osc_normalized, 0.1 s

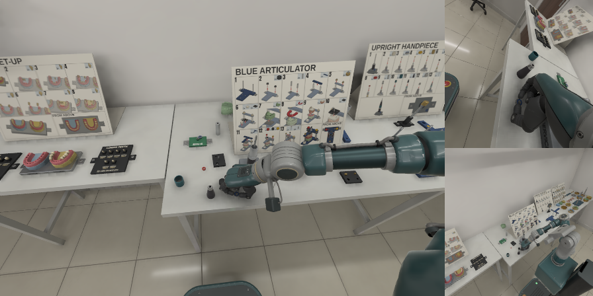R 380 -78 -3, 0 0 -100, 35 94 0, 6, tips 17 31 106, 18 60 108, 7 43 69, -10 41 61, -21 40 55. Base. Head -6 49. Camera 130 -11 517, 65 -6 -75, -10 -100 0

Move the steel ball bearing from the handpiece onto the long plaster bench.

[0.000, 0.000, 0.000, 0.000, 0.000, 0.000, 0.76, 0.000, -0.012, -0.003, -0.003, 0.020, 0.000, 0.001, 0.000, 0.008, 0.002, 0.004, 0.007, -0.001, 0.000, 0.006, 0.000, 0.000, 0.000, 0.000, 0.000]
